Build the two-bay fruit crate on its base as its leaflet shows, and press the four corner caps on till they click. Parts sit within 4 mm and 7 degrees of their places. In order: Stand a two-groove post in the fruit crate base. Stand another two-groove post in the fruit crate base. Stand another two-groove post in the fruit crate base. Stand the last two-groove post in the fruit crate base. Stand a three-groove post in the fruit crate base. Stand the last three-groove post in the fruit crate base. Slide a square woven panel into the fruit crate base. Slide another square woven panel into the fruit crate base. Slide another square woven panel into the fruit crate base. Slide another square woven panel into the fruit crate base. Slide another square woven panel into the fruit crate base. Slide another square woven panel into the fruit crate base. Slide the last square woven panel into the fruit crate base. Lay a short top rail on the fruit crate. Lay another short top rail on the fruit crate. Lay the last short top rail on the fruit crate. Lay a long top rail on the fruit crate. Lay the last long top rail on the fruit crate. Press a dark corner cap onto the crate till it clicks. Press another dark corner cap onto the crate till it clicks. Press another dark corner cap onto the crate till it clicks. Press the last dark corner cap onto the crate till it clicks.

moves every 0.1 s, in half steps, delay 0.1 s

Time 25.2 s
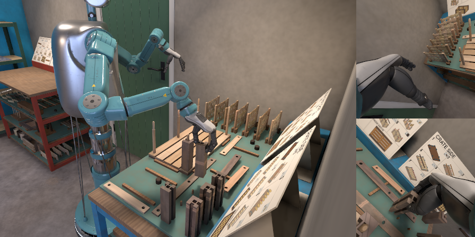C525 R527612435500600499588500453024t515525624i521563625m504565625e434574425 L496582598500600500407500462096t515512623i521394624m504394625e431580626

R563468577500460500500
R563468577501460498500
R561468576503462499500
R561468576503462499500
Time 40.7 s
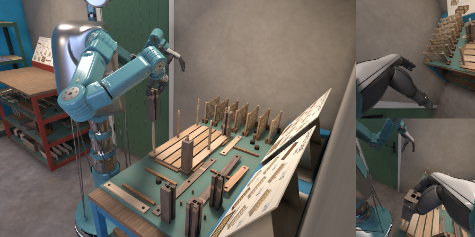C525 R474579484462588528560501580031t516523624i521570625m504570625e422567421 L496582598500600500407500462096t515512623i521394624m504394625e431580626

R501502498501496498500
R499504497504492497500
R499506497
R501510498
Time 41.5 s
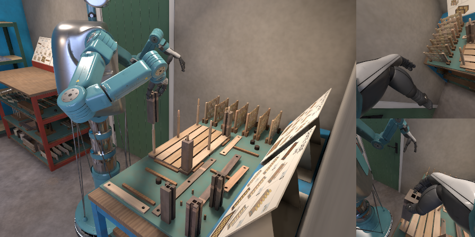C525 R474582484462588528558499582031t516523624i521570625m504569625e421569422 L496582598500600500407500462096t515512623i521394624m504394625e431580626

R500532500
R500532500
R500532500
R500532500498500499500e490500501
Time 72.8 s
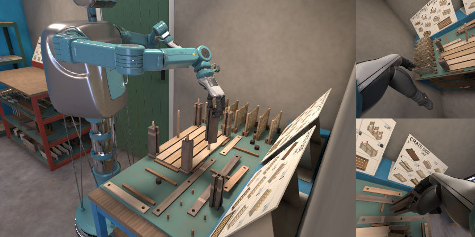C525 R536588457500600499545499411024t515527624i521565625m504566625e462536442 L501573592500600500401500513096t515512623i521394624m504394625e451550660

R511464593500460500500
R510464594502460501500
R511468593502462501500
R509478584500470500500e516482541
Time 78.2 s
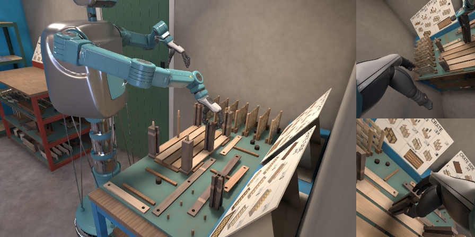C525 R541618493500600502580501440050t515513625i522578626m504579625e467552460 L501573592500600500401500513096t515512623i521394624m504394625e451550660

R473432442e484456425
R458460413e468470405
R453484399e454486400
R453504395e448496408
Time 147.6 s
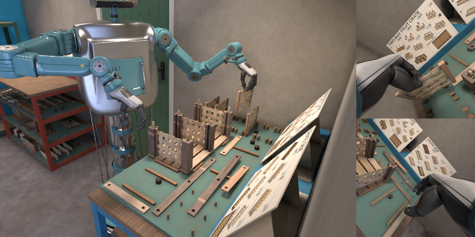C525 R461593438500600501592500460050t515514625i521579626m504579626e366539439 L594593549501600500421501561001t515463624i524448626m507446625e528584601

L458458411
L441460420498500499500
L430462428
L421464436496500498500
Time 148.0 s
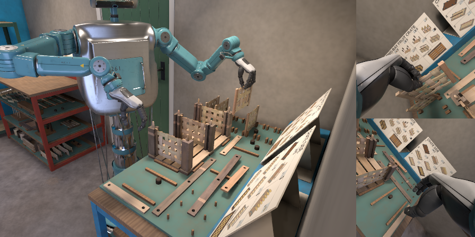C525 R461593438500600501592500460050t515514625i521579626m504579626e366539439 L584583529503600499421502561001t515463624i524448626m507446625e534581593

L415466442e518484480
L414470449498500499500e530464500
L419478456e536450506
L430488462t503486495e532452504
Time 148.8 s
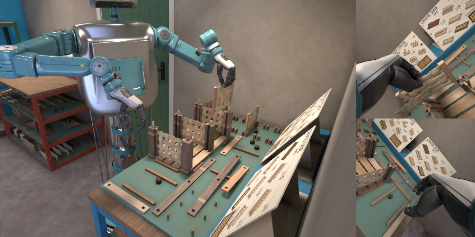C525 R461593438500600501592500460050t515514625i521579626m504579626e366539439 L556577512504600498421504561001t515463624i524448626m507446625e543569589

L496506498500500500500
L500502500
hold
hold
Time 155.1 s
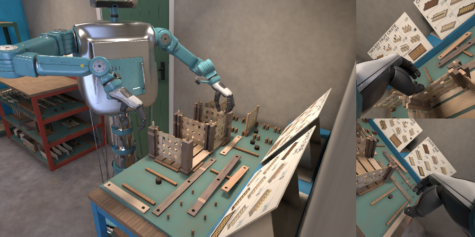C525 R461593438500600501592500460050t515514625i521579626m504579626e366539439 L559608514503600495416506554025t515473625i524433626m507433626e534576603

L588494568502504501500
L589506567502504501500
L591510568504502502500
L590512569504502500500
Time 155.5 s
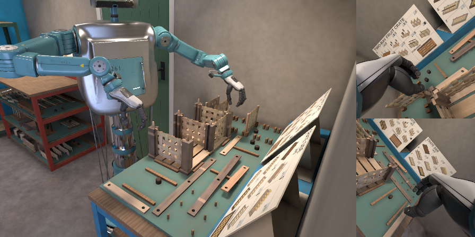C525 R461593438500600501592500460050t515514625i521579626m504579626e366539439 L574606526502600496418504557026t515473625i524433626m507433626e535566614

L589514571504504500500
L588518568
L585520565502502501500
L574522556503502499500
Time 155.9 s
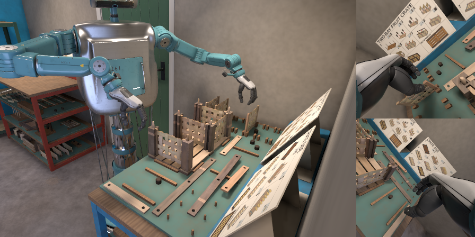C525 R461593438500600501592500460050t515514625i521579626m504579626e366539439 L592608540500600499419501559026t515473625i524433626m507433626e534563617

L561526547503502499500
L544530536
L527530522
L513524509
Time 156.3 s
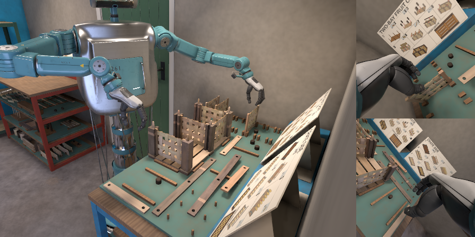C525 R461593438500600501592500460050t515514625i521579626m504579626e366539439 L608614552500600500420500560026t515473625i524433626m507433626e536562616

L504514505
hold
hold
hold
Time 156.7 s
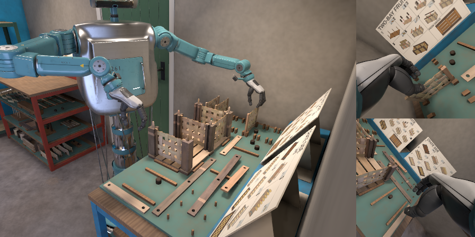C525 R461593438500600501592500460050t515514625i521579626m504579626e366539439 L610617554500600500420500560026t515473625i524433626m507433626e536563615

L500512500500502500500
L502526501
L502534501
L502536501t500495500i500505500m500504500
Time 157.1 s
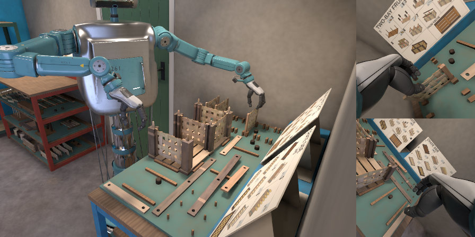C525 R461593438500600501592500460050t515514625i521579626m504579626e366539439 L610621554500600500421500561026t515473625i524433626m507433626e536564614

L500532500t501495499i500503499m500503499
L500528500t501491498i500505498m500505498
L500518500t500498499i500502499m500502499
L500512500t500496499i500503500m500503499
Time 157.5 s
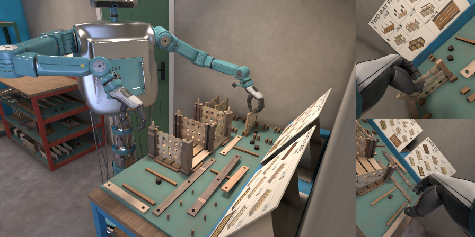C525 R461593438500600501592500460050t515514625i521579626m504579626e366539439 L610627554500600500421500561014t516467623i524438624m507437624e535567613

Lt501493498i499505499m500504499
Lt501490498i499505499m500505499
Lt499505502i500498501m500498501
Lt499505502i500498501m500498501
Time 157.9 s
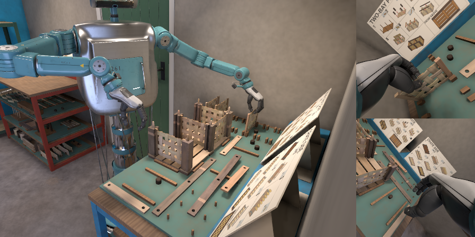C525 R461593438500600501592500460050t515514625i521579626m504579626e366539439 L610628554500600500421500561004t516460622i523442624m507441624e535567612

Lt500498500i500502500m500502500
Lt501490496i500506498m499506498
Lt500500501i501500501m500500501
Lt499506502i501497501m500500502
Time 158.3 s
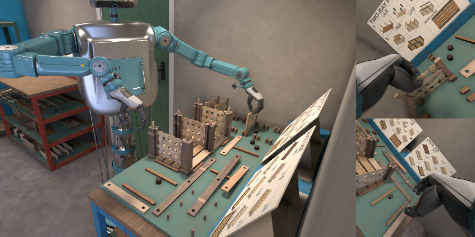C525 R461593438500600501592500460050t515514625i521579626m504579626e366539439 L610628554500600500421500561003t516460622i523443624m506442624e535567612

Lt500501500i500499500m500499500
Lt501492497i499505498m500504498
Lt501487496i499507498m500506497
Lt499502502i500502501m500503501
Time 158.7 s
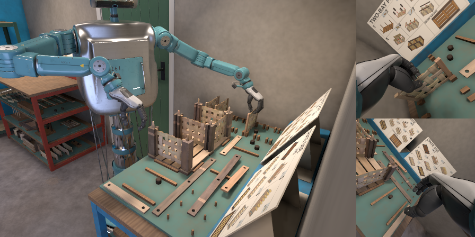C525 R461593438500600501592500460050t515514625i521579626m504579626e366539439 L610628554500600500421500561003t516461623i523443624m506443624e535567612

Lt500502501i500498501m500499501
Lt500496498i499500499m500501499
Lt501489496i499503498m500502498
L500490500t501492497m500504498
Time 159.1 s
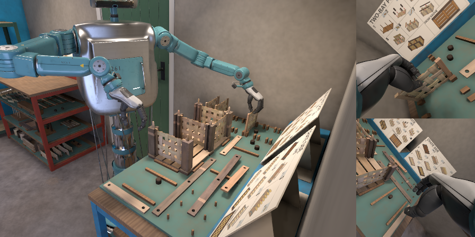C525 R461593438500600501592500460050t515514625i521579626m504579626e366539439 L610628554500600500421500561003t515461623i523443625m507443624e535567612

L500470500t501492498i500505499m499505498
L498446499t501493498e507470517
L494426494
L481416481t501491497m500505498
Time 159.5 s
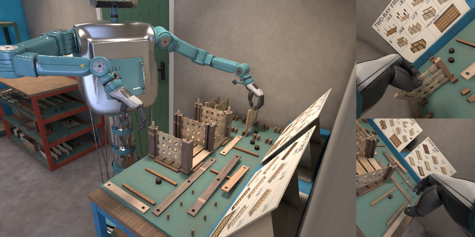C525 R461593438500600501592500460050t515514625i521579626m504579626e366539439 L610621554500600500421500561002t516460623i524444625m506444624e535564614

L463416464
L446428448
L434444437500500500500
L429456429
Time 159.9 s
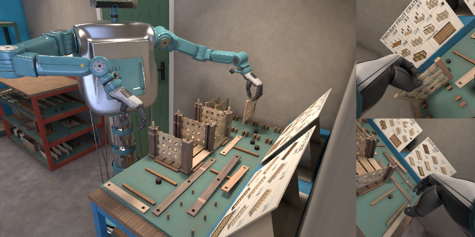C525 R461593438500600501592500460050t515514625i521579626m504579626e366539439 L601605545501600500421501561001t516460623i524444625m506444624e536559617

L426464428498500499500
L424468427
L423470424i499505498e530456478
L429470429
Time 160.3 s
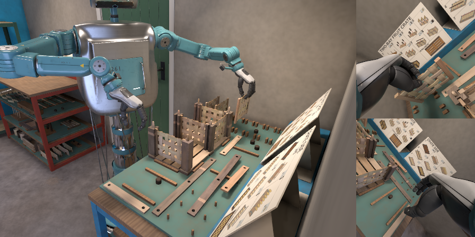C525 R461593438500600501592500460050t515514625i521579626m504579626e366539439 L587598532502600499420502561001t516460623i524444625m506444624e539557615

L437474440e532448467
L445478450e519498465
L444476444498500499500e510552453
L433474434e507578429
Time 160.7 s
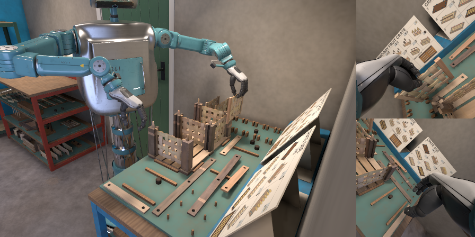C525 R461593438500600501592500460050t515514625i521579626m504579626e366539439 L573592519502600500420502560001t516460623i524444625m506444624e545549608

L427468426498502499500e509568409
L423468424e507552399
L423468424e505542391
L425466425498500499500
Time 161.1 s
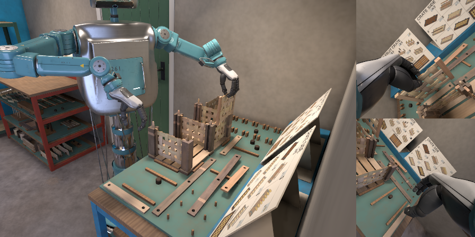C525 R461593438500600501592500460050t515514625i521579626m504579626e366539439 L559587506502600499421503561001t516460623i524444625m506444624e546562591

L424468427
L424468427
L424472427e491486395
L427476429e500460409
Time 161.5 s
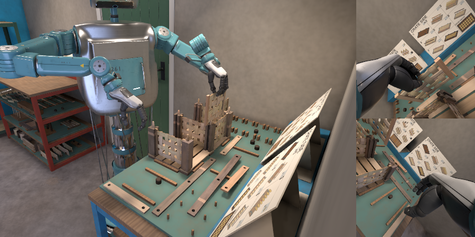C525 R461593438500600501592500460050t515514625i521579626m504579626e366539439 L541579488503600498421504561001t516460623i524444625m506444624e544568566

L436484438498500499500e501456428
L446494448e497462439
L459504462e499468461
L474516477e500476479
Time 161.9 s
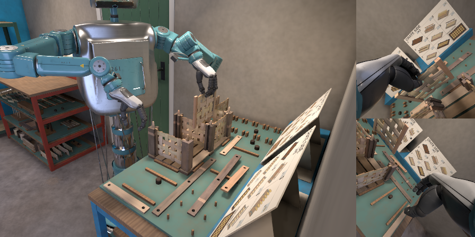C525 R461593438500600501592500460050t515514625i521579626m504579626e366539439 L530577477504600498420505560001t516460623i524444625m506444624e544560550

L488516489e501488494
L496510495e502496501
hold
hold
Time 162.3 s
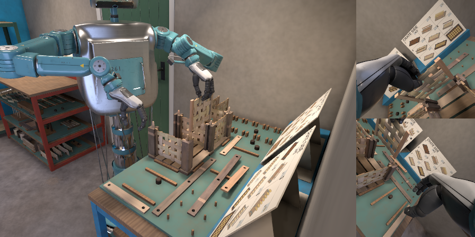C525 R461593438500600501592500460050t515514625i521579626m504579626e366539439 L526579474504600497421505561001t516460623i524444624m506444624e544557547

hold
L499504502502500501500
L498512504
L499524502503500499500
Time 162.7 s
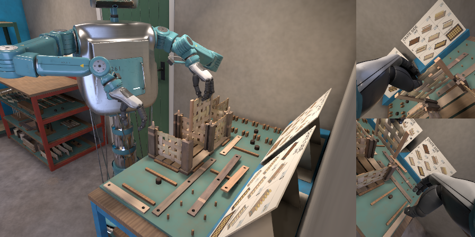C525 R461593438500600501592500460050t515514625i521579626m504579626e366539439 L526580474503600498421504561001t516460623i524444625m506444624e544557547

L502532501
L500530500
L500524500
hold
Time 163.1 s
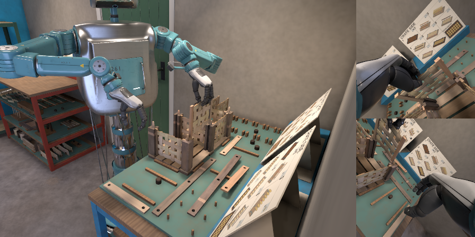C525 R461593438500600501592500460050t515514625i521579626m504579626e366539439 L526586474504600499421504561001t516460623i524444625m506444624e543560548

L502504501
hold
hold
hold
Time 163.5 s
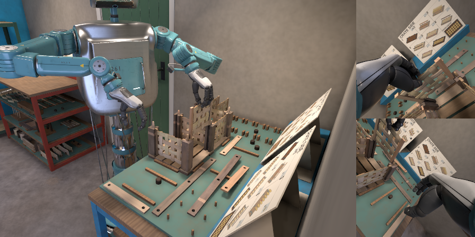C525 R461593438500600501592500460050t515514625i521579626m504579626e366539439 L526587474504600499421504561001t516460623i524444624m506444624e543560549

L498500499
hold
L498502499
L500506500497502501500
L500508500
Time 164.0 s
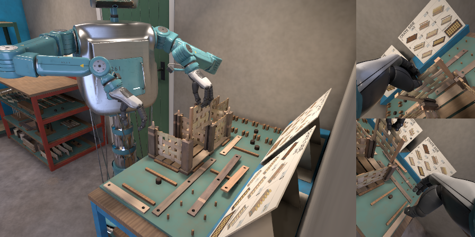C525 R461593438500600501592500460050t515514625i521579626m504579626e366539439 L526587474504600499421504561001t516460623i524444625m506444624e543561549

L502508501500500500500
L500512500
L500514500
L499510502t500491497i498506498m500504499
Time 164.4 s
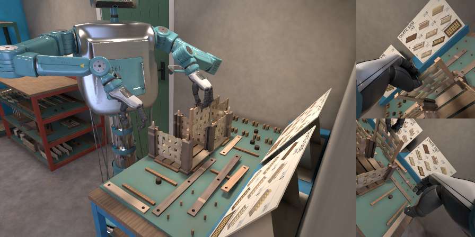C525 R461593438500600501592500460050t515514625i521579626m504579626e366539439 L526589474504600498421504561001t516460623i524444625m506444624e543561550

hold
L500500500
hold
hold
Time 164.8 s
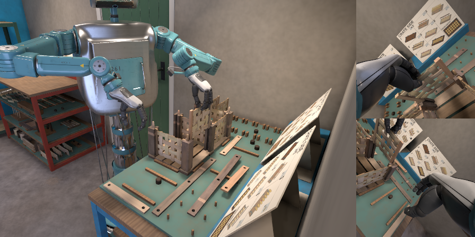C525 R461593438500600501592500460050t515514625i521579626m504579626e366539439 L526590475504600498421504561001t515460623i523444625m507444625e543562550

L500516500
L500536500
L500560500
L498574499503500499500
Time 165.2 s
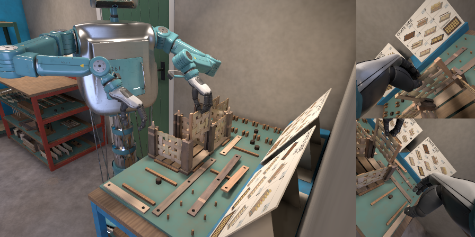C525 R461593438500600501592500460050t515514625i521579626m504579626e366539439 L526595474504600498421504561001t515460623i523444625m507444625e543564551

L498584499e490528510
L498584499e489526512
L500578500e489526512
L499568502e488524509
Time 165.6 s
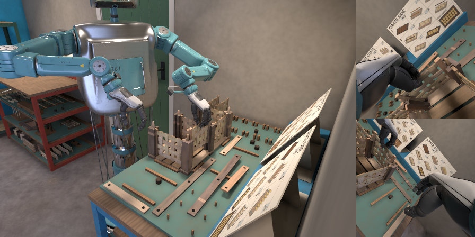C525 R461593438500600501592500460050t515514625i521579626m504579626e366539439 L526612474504600500421503561001t515460623i523444625m507444625e540569553

L499550502
L500534500
L500522500
L500514500
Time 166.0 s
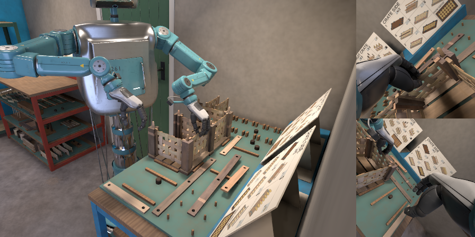C525 R461593438500600501592500460050t515514625i521579626m504579626e366539439 L526622474504600500421503561001t515460623i523444625m507444625e538573555

Lm499505498
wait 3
L500502500t500495499i500503499m500502499
Lt501500500i500500501m501500500
Lt500501500i500499500m500499500
Lt500501500i500498500m500498500
Lt500502500i500498500m499498500
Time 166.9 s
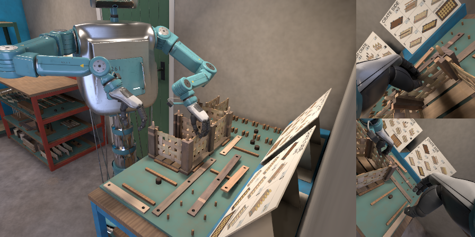C525 R461593438500600501592500460050t515514625i521579626m504579626e366539439 L526623474504600499421504561004t515462624i523443625m507443625e538574555

Lt500503500i500497500m500497500
Lm500497500
Lt500503500m500497500
Lt500503500i501498500
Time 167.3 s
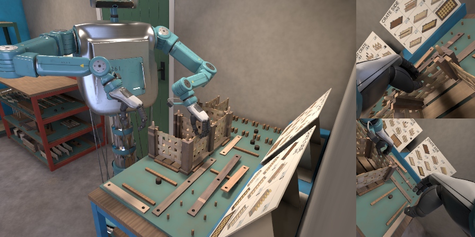C525 R461593438500600501592500460050t515514625i521579626m504579626e366539439 L526623474504600500421503561009t515465624i523441625m506440625e538574555

Lm500499500
L500490500t500506500i501494500m500495500
L500474500t501507500i500494500m500494500
L500454500
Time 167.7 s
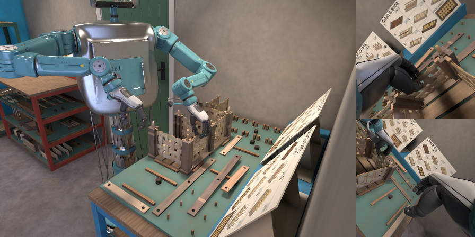C525 R461593438500600501592500460050t515514625i521579626m504579626e366539439 L526623474504600500421503561016t515468624i524438625m506437625e538574555

L500436500
L500422500
L501418498e516464484
L500424500
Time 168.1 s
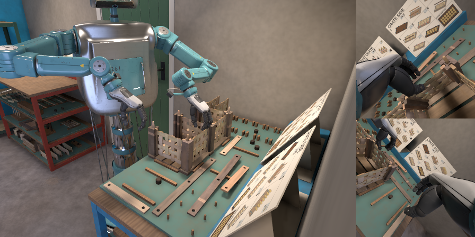C525 R461593438500600501592500460050t515514625i521579626m504579626e366539439 L526611474504600499421504561026t515474624i524433625m506433625e540570554

L502432501
L500446500
L500460500
L500474500
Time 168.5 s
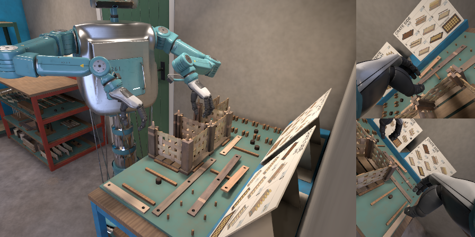C525 R461593438500600501592500460050t515514625i521579626m504579626e366539439 L526596474504600499421504561026t515474624i524433625m506432625e542564551

hold
hold
hold
R500496500e499506502 L498496499
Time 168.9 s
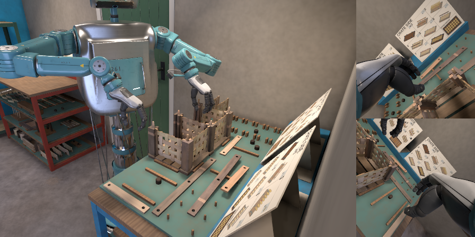C525 R461593438500600501592500460050t515514625i521579626m504579626e366539439 L526593474504600499421504561026t515474624i524433625m506432625e543563550

R500482500e497516505 L498482499e484510500
R500464500e497514510 L500464500e472512501
R499450502e500506513 L501452503e469504499
R499446502e502498513 L502446501e471492495
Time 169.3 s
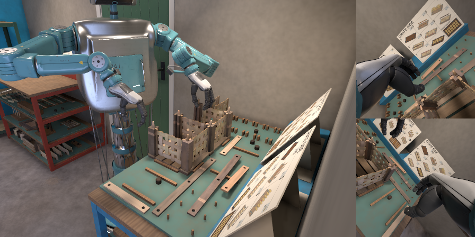C525 R461588438500600501592500460050t515514625i521579626m504579626e366541440 L526588474504600499421503561026t515474624i524433625m506432625e540564550

R500452500e502494513 L500452500e472488496
R501458498e502490513 L500458500e474486497
R501462498e504490514 L500462500e473486499
R500468500e503494515 L500468500e468490501
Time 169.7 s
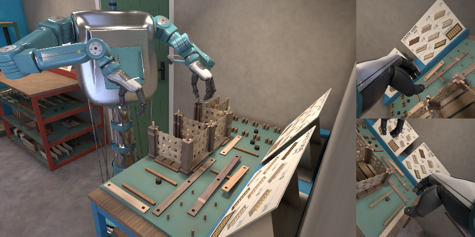C525 R461578438500600501592500460050t515514625i521579626m504579626e366540443 L526578474504600500421503561026t515474624i524433625m506433625e534562549

R500480500e505506516 L500482500e466502500
Re503514511 Le475510500
hold
hold
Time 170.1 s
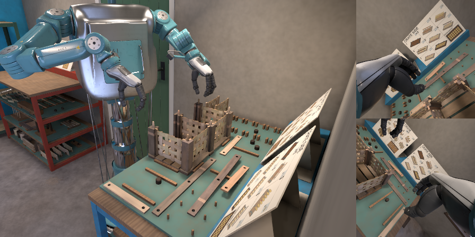C525 R461575438500600501592500460050t515514625i521579626m504579626e367540446 L526574474504600500421503561026t515474624i524433625m506432625e528562550

hold
hold
B500500501
B500500508
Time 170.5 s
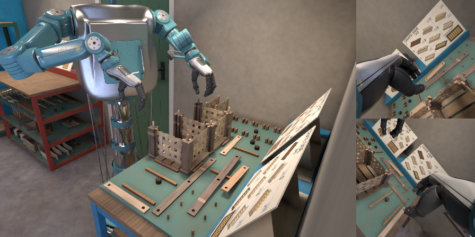C525 R461574438500600501592500460050t515514625i521579626m504579626e367541446 L526574474504600499421503561026t515474624i524433625m506432625e528562550

B500500520
B500500533
B500500544
B500500555
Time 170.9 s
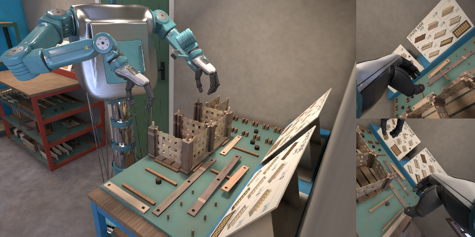C525 R469574441500600501594500467050t515514625i521579626m504579626e373541443 L531574482504600500417504555026t515474624i524433625m506432625e528562556

B501499564
B501499570
B500500573
B500500575
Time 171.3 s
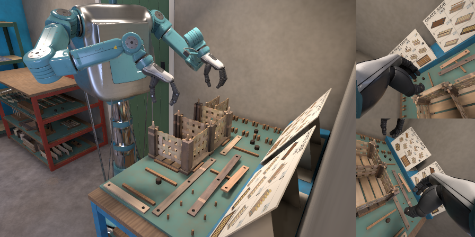C525 R487574450500600501599500483050t515514625i521579626m504579626e395541435 L542574501504600500409504540026t515474624i524433625m506432625e526562575

B500500575
B501500572
B501500566
B500499558
